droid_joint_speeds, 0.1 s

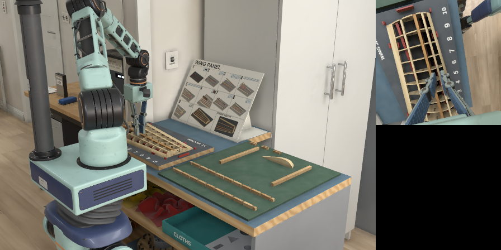R joints -70 43 -36 98 34 49 -73, 404 365 83, 0 3 -100, -100 -4 0, 15. Torso joints 430. Base. Camera -592 -1081 701, 62 72 -33, 76 -65 -1

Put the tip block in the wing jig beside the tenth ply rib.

[0.28, -0.19, -0.11, 0.12, -0.07, 0.09, -0.37, 0.89, -0.004, 0.000, 0.000, 0.00]
